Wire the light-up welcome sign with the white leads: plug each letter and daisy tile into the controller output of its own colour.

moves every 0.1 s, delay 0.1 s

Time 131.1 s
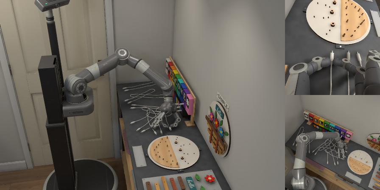C530 R550819680503579439402489482004t500483658i530613667m500511661r470618663e468725764

R500494500t500508495i500500499m500486492r500492506
Rt500509495i500501500r500493505
Ri500501499m500485491r500495503
R500500499i500501499m500484490r500496503
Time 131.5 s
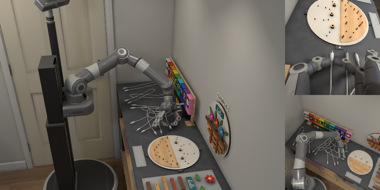C530 R550818680503579439402489482004t500483658i530610669m500510661r470610669e468724764

Rt500510494i500497502r500495503
Ri500494504
Rr500499500
Ri500497501r500498501
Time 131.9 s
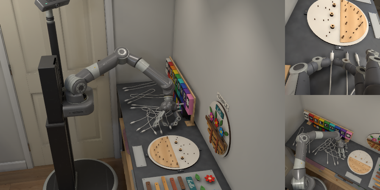C530 R550817679503579439402489482004t500483658i530606671m500510661r470604672e468725764

Ri500499500r500497502
Ri500499501r500495502
Ri500495502r500497501
Ri500497502
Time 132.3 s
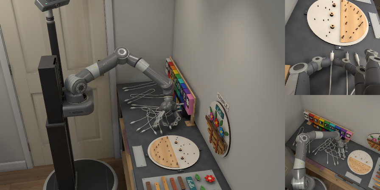C530 R550817679503579439402489482004t500483658i530605672m500510661r470600674e468725764

R500496502500494500500i500500499r500496502
R501488506501482500500i500499500
R501482509501474500500t500511494m500483489r500496502
R500480510501472500500t500513492i500496502m500480486
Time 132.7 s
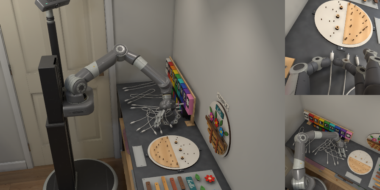C530 R551814681513580441407489464004t500483658i530600674m500510661r470597676e465719765

R501482510501473501500t500515491i500496502m500477484
R502482509501473501500t500516490m500475482r500499500
R503483508501473501500t500517490m500474482
R505484507501472501500t500517489i500500499m500473481r500502499
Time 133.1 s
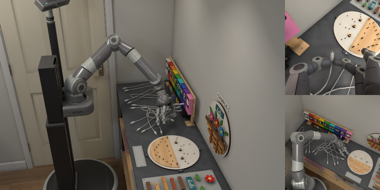C530 R552806686535581453431489429004t500483659i530597676m500511661r470595676e456698759

R507486506502473501500i500501499m500473480
R507487505502475501500t500518488i500502499m500472479r500503499
R507488505501476501500m500471479
R507490505501478501500e495479449
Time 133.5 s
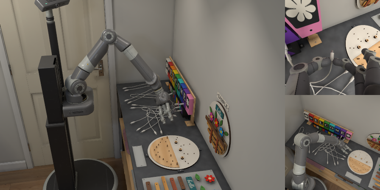C530 R556800689550582471465489407004t500484659i530598675m500511661r470598675e452680738

R507492503501481501500t500519487i500499500m500470477r500499500e496485453
R508493503501482501500e497489453
R508492503502482501500t500520486i500498501m500469476r500498500e498492454
R509492503502482501500e498496457
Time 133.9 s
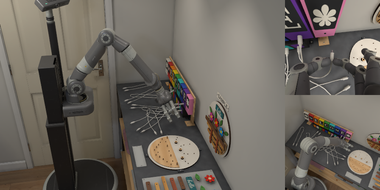C530 R560796691555583489498488401003t500484659i530597675m500510661r470596675e449672713

R512495503501484501500e502501463
R516497504501487501500i500498501m500469475r500499501
R519500504501492500500
R520503504501496500500
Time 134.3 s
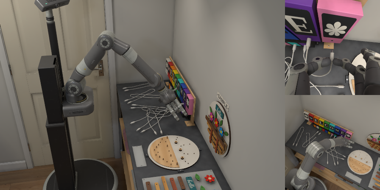C530 R565794693556583500517489402003t500484659i530595676m500510661r470596676e450673703

R514502503t500518487i500498501m500471478r500498501
R506501501t500515490i500495502m500476483r500495502
Rt500512492i500494502m500481487r500494502
Rt500510494i500497501m500483489r500497501
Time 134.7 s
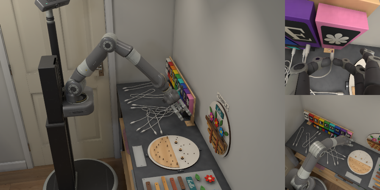C530 R570794694556583501519489402003t500484659i530592677m500510661r470592677e454676702

Ri500501500r500501500
R502500501i500503499r500503499
R504500502
R506500502
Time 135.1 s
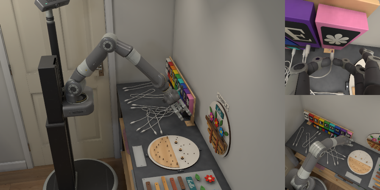C530 R571794694556583502519489402004t500483659i530592677m500510662r470592677e455676702

R506500501i500502499r500502499
R505499501
R504499501
R504499501
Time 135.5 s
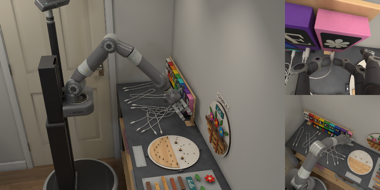C530 R573795695555583502519489402004t500483659i530594677m500510661r470594676e456677703

R505499501t500513492m500480486
R505499502t500515491m500477484
Rt500516489m500474481
Rt500518488m500472479
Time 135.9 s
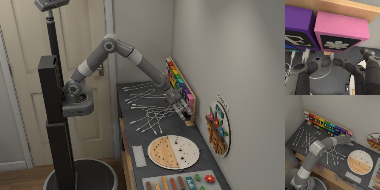C530 R573794695555583501518489402004t500483659i530594676m500510661r470594676e456678703

Rt500520486m500469476
R503500501
R504500501
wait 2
R504502501
R504504501
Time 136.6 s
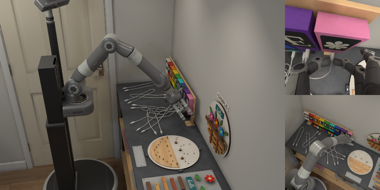C530 R574795695555583501518489402004t500484659i530594676m500510661r470594676e457678703

hold
R504501502
hold
hold
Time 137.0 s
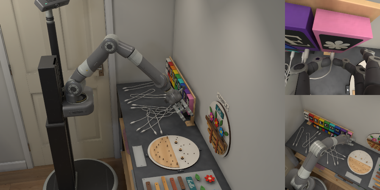C530 R574795695555583501518489402003t500483659i530594676m500510661r470594676e457678703

R502500502t500511493m500483489
R501500501t500499500m500499500
Rt500498500m500501500
R501501501500500499500t500497500m500503500
R500503501501501496500t500496500m500505500
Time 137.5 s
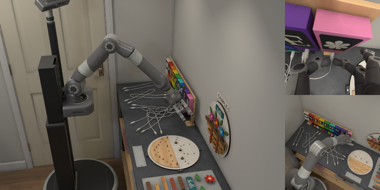C530 R574795695556583501518489402004t500483659i530594676m500510661r470594676e457678703

R498504499503503493500t500493500i500509496m500510500r500509496
R498504498503503491500t500495499i500517491m500510499r500517491
R499503499502503491500t500497499i500517491m500507499r500517490
R499502500502502494500i500516489m500502499r500516489
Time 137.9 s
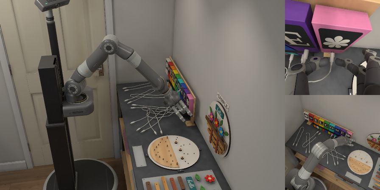C530 R574797695563577502514491401018t500477659i530602673m500519661r470602673e456678697

Ri500514489r500514489
Ri500511491r500511492
Rt500501500i500508494r500507495
Rt500505500m500496500r500504497
